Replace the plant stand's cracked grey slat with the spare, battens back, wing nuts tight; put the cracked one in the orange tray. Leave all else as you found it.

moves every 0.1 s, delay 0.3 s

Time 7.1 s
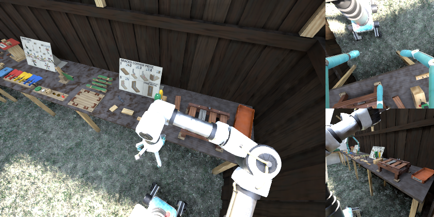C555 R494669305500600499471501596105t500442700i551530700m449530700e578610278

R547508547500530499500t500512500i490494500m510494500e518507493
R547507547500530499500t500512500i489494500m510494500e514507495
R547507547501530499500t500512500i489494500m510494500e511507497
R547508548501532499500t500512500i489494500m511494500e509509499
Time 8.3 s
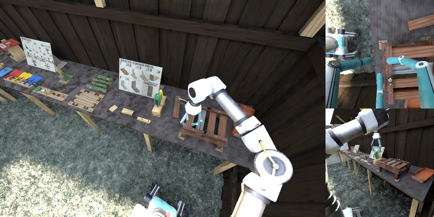C555 R542678352500600499590501543040t500474699i522513699m477513699e587617276

R523506524501564499500e489505509
R522506523501564500500e488504509
R522506523501564500500
R522506523500563500500
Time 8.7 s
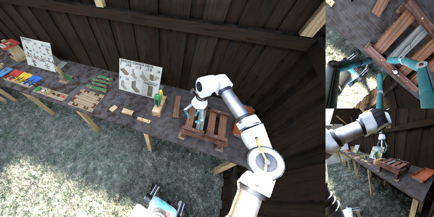C555 R552681362500600499595500469042t500472699i523514699m477514700e584619279

R523505523500563499500
R522506523500563499500
R522506522500564499500
R521506522501561499500
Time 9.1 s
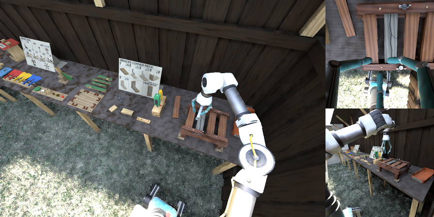C555 R559682369499600499547500412042t500472699i523514699m477514700e578621282

R515504516501545499500
R508502508500527499500
R504500503500515499500
R502500502500510499500
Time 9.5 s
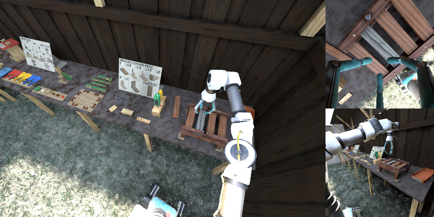C555 R567684377499600500479500402042t500472699i523514699m477514700e570627288

R502500501500508499500
R501501501500508499500
R501501501500508500500
R501501501500508500500
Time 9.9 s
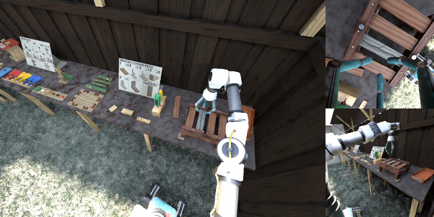C555 R569685379500600500464500407042t500472699i523514699m477514700e566630290

R500501500500507500500e492509504
R500500499500508499500e501503499
R501499498501507499500
hold
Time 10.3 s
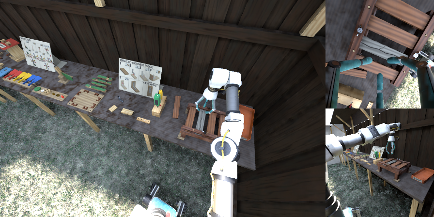C555 R570685380499600500455499411042t500472699i523514699m477514700e562634292

R501500497
hold
hold
hold
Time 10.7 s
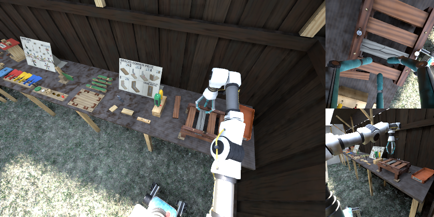C555 R571686381500600500450500413042t500472699i523514699m477514700e564631292

hold
hold
hold
R498500496
R499500495 B501501501
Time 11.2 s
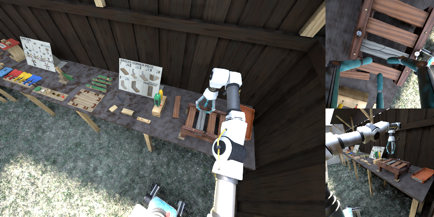C555 R571686381500600500450500413042t500472699i523514699m477514700e565630291

R500499494 B502501501
R500499493 B503502501
R500499491 B504503502
R501499490 B505503502
R502499489500501500500 B506503503
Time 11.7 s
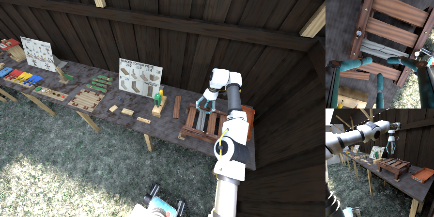C555 R571686380500600500450500413042t500472699i523514699m477514700e567627290

R503499487 B507504503
R503499485 B507504503
R503499484500501500500 B508504504
R504499483 B508505504
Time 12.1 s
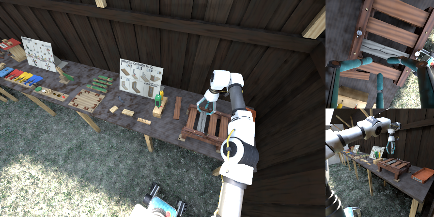C555 R572686377500600500449500414042t500472699i523514699m477514700e571620286

R505499483 B509506504
R504499481500501500500 B510506505
R504498480500502500500 B511506505
R505499479 B511507505
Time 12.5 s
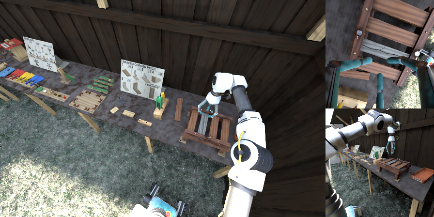C555 R574686372500600500448501414042t500472699i523514699m477514700e576613281

R506498478 B512507505
R506499477499501500500 B512507506
R506499476499502500500 B512508506
R507499475 B513508506
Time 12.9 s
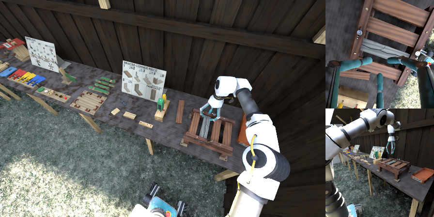C555 R576686365500600501447501415042t500472699i523514699m477514700e582607275

R506498474500502500500 B514508506
R507499474 B514508507
R507499473500502501500 B514509507
R506498473 B514509507
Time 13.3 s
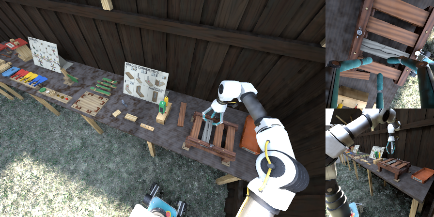C555 R579686357500600500446500416042t500472699i523514699m477514700e587603268

R506499473500502500500 B514509507
R506499472 B514509507
R507499472499502500500 B515509506
R506499472 B515508506
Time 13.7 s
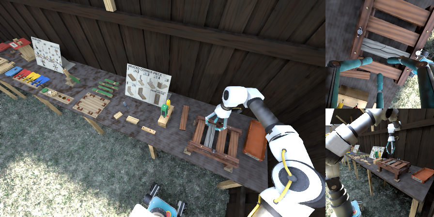C555 R581686348500600501444500417042t500472699i523514699m477514700e592598259

R506499472499502500500 B514508507
R506499472 B514509507
R505498472500502500500 B514509507
R505499474 B514508507
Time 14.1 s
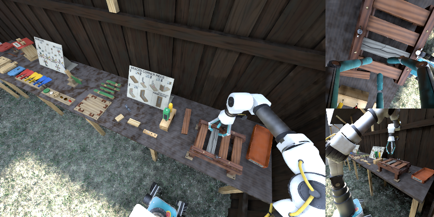C555 R584686338500600500442500418042t500472699i523514699m477514700e597596251

R505499474 B514508506
R506498474500502500500 B514508506
R505498474 B513508506
R504499475 B512508506
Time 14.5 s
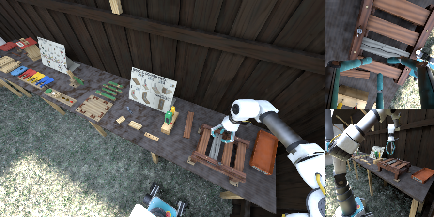C555 R586686329500600500441500420042t500472699i523514699m477514700e601594242

R504499476500501500500 B512507506
R503499478499501500500 B512507506
R503499479499502500500 B511507505
R503499479 B510506504
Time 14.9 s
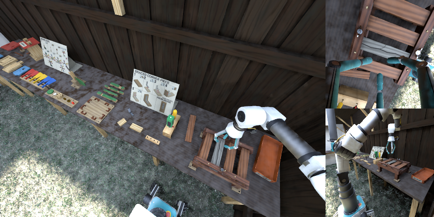C554 R589686321500600501439500421042t500472699i523514699m477514700e605592234

R502498480 B510506505
R503498481500501500500 B509505505
R502499484 B508505504
R501499484500501500500 B508505503
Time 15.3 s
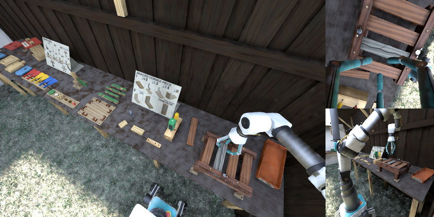C554 R590686313500600500438500422042t500472699i523514699m477514700e607592228

R501499486 B507504503
R500499488 B506503503
R501498489500501500500 B505503503
R501498490 B505503502
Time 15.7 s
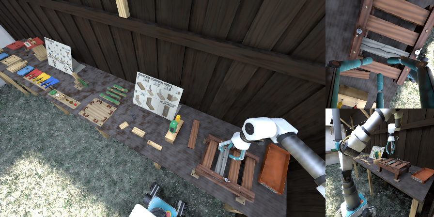C554 R591686308499600500437500422042t500472699i523514699m477514700e609592222

R500499492 B504502501
R499499494 B503502501
R499499495
hold
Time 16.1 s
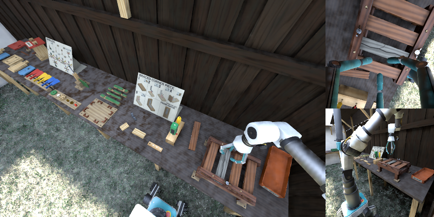C554 R592686304499600501436500423042t500472699i523514699m477514700e610592219

hold
hold
hold
hold
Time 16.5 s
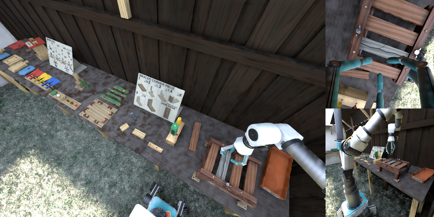C554 R592686303499600500436500423042t500472699i523514699m477514700e610593217

hold
R498499501500502500500
R497500503500504499500e505507504
R497501506500508499500e509512508
R497502509499512499500e512517512
R497502512499516499500e513521515
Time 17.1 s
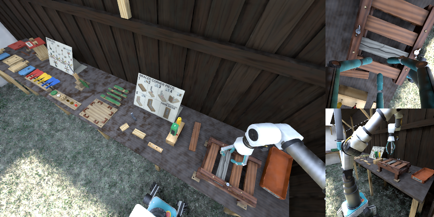C554 R592686303499600500435500424042t500472699i523514699m477514700e610593218

R497503514500520498500e515525516
R498503516500524498500e517530518
R500502517501528498500e518534518
R502503518502532499500e518538519
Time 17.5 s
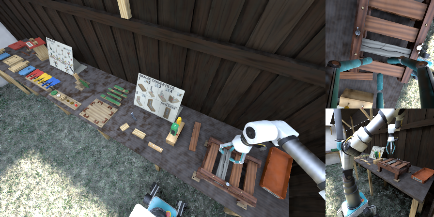C554 R592687307501600499425500434042t500472699i523514699m477514700e614599223

R506503518502536499500e518541518
R510503517502540499500e518543515
R514503515503542500500e517545513
R518504513503544500500e516546510
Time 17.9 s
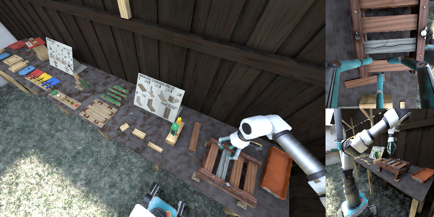C554 R592689313502600500407502463042t500472699i523514699m477514700e620611229

R521505511502545501500e515546508
R524506507502546501500e512544505
R525507504501545501500e511542502
R526507500500542501500e509537500
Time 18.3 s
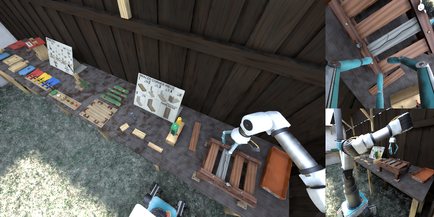C554 R598690318503600501401502513042t500472699i523514699m477514700e625626233

R525508498500539501500e507533500
R522508497499534501500e506530497
R519507496499529501500e504525499
R515506495499523501500e504521496
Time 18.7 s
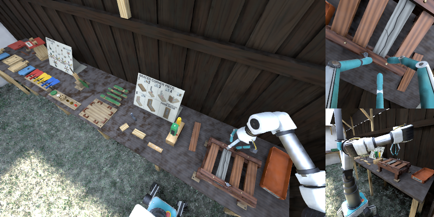C554 R607693319501600501421500561042t500472699i523514699m477514700e628639234

R510504496500516500500e503514496
R505502497500509500500
hold
hold
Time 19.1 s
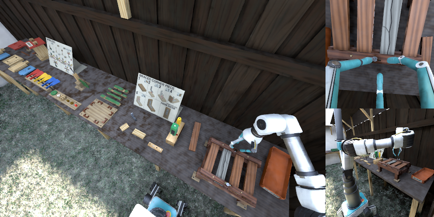C554 R613696318500600500446500584042t500472699i523514699m477514700e629646233

hold
hold
hold
R497497500
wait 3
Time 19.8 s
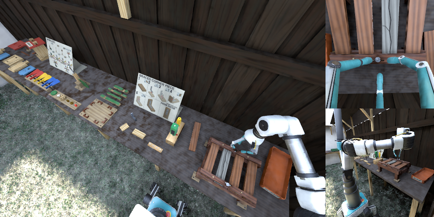C554 R614696318500600500450500587042t500472699i523514699m477514700e629646233

R498498499
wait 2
R499502499
R500506499500499499500
R501513498499497499500
R502519497500496500500
